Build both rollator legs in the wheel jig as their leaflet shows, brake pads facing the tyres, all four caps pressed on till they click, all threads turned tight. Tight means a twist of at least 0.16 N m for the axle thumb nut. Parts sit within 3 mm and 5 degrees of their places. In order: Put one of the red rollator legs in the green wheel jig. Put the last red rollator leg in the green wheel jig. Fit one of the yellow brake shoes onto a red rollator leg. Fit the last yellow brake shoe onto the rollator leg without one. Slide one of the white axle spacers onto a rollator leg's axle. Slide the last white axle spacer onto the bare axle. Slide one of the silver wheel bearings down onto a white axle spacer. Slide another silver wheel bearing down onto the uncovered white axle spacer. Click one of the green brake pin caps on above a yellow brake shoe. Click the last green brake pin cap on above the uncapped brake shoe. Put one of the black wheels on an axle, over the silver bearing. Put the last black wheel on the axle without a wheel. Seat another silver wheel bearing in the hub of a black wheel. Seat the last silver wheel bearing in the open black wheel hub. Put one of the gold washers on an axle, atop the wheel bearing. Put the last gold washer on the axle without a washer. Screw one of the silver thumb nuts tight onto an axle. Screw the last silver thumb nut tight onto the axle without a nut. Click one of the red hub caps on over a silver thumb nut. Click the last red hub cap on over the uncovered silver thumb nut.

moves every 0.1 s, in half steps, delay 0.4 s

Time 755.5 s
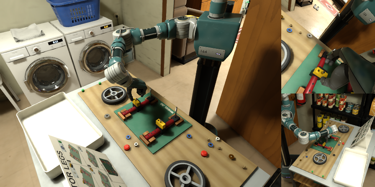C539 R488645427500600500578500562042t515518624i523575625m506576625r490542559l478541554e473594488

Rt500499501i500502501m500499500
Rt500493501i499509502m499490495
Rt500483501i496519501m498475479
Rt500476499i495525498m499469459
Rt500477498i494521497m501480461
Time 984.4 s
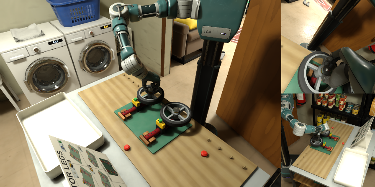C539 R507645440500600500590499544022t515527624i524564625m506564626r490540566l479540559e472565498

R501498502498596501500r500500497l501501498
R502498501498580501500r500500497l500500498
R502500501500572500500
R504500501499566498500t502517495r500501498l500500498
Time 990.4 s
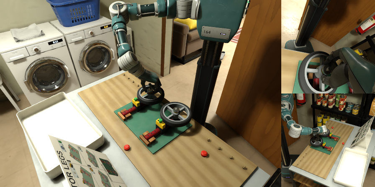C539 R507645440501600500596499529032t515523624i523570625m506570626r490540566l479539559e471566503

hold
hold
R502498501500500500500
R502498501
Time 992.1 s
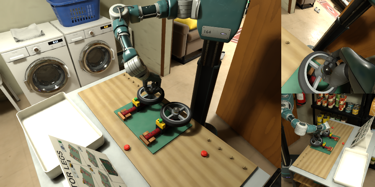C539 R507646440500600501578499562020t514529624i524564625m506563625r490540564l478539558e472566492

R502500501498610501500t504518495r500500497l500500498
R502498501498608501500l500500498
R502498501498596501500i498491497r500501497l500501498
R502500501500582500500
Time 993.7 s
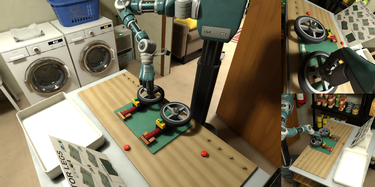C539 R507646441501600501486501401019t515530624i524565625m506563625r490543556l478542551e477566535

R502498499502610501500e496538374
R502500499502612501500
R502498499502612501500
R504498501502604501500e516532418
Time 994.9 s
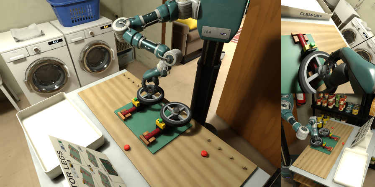C539 R507646441500600500406500534019t516530624i524564625m506562625r489543556l478542551e475581489

R504498501500528500500
hold
R502498501500502500500
hold
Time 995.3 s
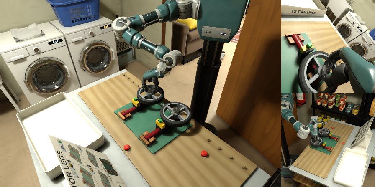C539 R507646441500600501412500548019t515529624i524564625m506563625r489543556l478542551e475580486

Rt502512497i499493498m500495498
R502498501500496500500t501504499i500498499m500498499
R501500502500490500500t500499500i500501500m500501500
R501500504500478500500t500499500i500501500m500502500
R501498504500464500500t500499500i500502500m500502500
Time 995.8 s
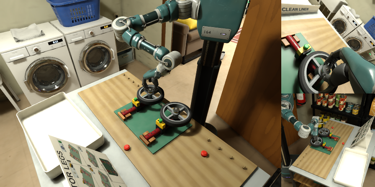C539 R507646441500600501417500555019t515529624i524564625m506563625r489543556l478542551e476579484

R501498502500436500500t500499500i500503500m500503500e489474528
R502500501500408500500t499496500i500505500m500506500r500499501l500499501
R502500501500392500500i500503500l500500503
R503498503500390500500t499497499r500498506l501498505e486464597
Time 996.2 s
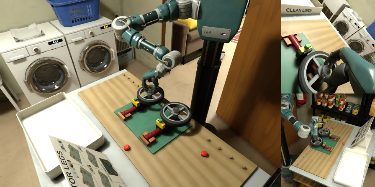C539 R507646441500600501412500548022t516527624i524565625m506564625r489543556l478542551e475578485

R502496501498390501500t500499500r500499504l501499503
R504498499498388499500r500500505l501498505
R504498499499388498500r500499505
R504498501498392499500t500501500i499501500l501499503
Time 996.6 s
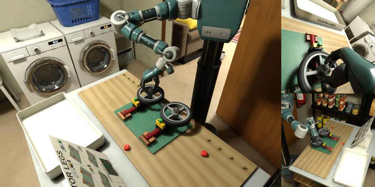C539 R506646441501600501401501490031t515524625i524570625m506569625r490542557l478541552e473573495

R502498499498406499500
R502498499498420499500r500500502l500500501
R502498499498428499500
R502498499498434499500
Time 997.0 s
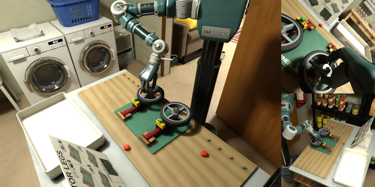C539 R506646441500600502439502421032t515523624i524570625m506570625r490541563l478539558e473566520

R502498499498440499500
R501498498498442501500
R501498498498442501500
R502500499500440500500
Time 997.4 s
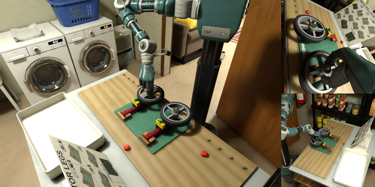C539 R507646441500600502497502400032t515523624i523571625m506570625r490540566l478539559e476564534

R502500499500440500500
R504498501500434500500
R506498500499420498500e489508453
R506498500499408498500
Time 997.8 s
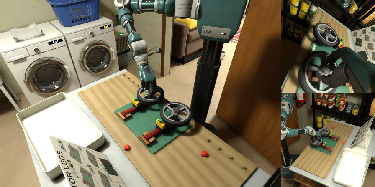C539 R506646441500600501539501408032t515523624i523571625m506570625r490540566l478539560e476563533

R504500501500398500500
R504498499500392500500
R504498499502390499500e492504398
R504500501502392499500
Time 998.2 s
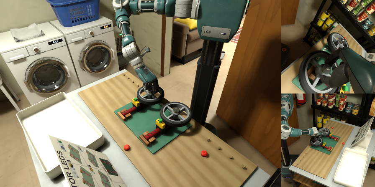C539 R506646441500600501579501438032t515523624i523571625m506570625r490540566l478539560e474564526

R503500503500404500500
R503500503501420502500e506498432
R501500504501436502500
R502498501501450502500
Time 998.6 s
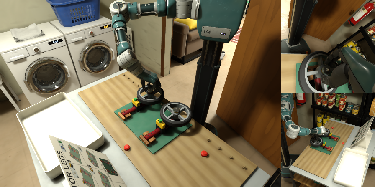C539 R507646441501600500599499510032t515523624i523571625m506570625r490540566l478539560e471565507

R502500501501470502500
hold
hold
hold
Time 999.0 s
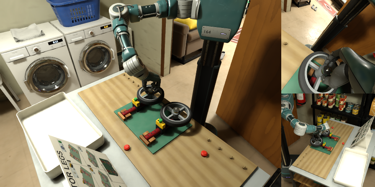C539 R507646441501600500576499566032t515523624i523571625m506570625r490540566l478539560e472565493

R503498497t500503500i500498500m500498500
R505498495501502502500t500505500i500496500m500495500
R503498497501504502500t500505500
R502498499500506500500t500505500i500496500m500495500
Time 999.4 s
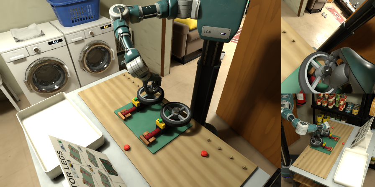C539 R506646441500600501566499575032t515523624i523571625m506570625r490540566l478539560e473565490

R502498501500510500500t500499500i500496500m500495500
R503500503500516500500t500499500i500496500m500495500
R502500501500530500500i500498500m500501500e496494522
R502500499500548500500t501510498m500498499r500500499l501500499
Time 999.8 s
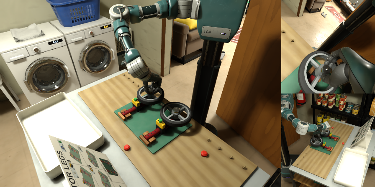C539 R507646440500600501567499574025t515527625i523568625m506566625r490540566l478539560e473565489

R502500499498576501500t502517496i499497499m499495498r500500497l501500497
R502500501498598501500t501515496i499495498m499493497
R503498503500608500500i499494498m499492497r500500497e499496598
R502498501500610500500t501515496i499493498m500491497r500500497l501501497
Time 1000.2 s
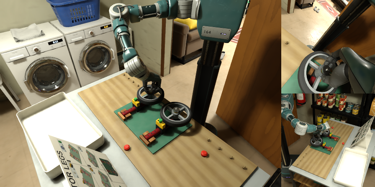C539 R507646440500600501576499565023t515525625i523564625m507563626r490540566l478539560e472565492

R504498499499610502500t502516495i499493498m500491496
R502498501499606502500t502518495i499492498m500490496r500500497
R502500501498594501500t501515496i499494498m500492497r500501497l500500498
R502500501498580501500t501512496m500493497l500500498
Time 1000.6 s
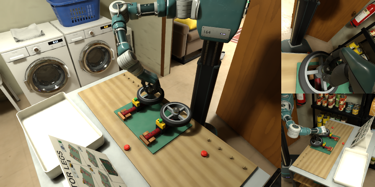C539 R506646440500600501600500494020t515529624i523564625m506564625r490540563l479539557e471565508

R502498501498572501500t501515496i499493498m500491497r500501497l500500498
R502498501500566500500t501512497i499495499m500493498l500501498
R502498501500562500500r500501498
R504500501500562500500m499493497
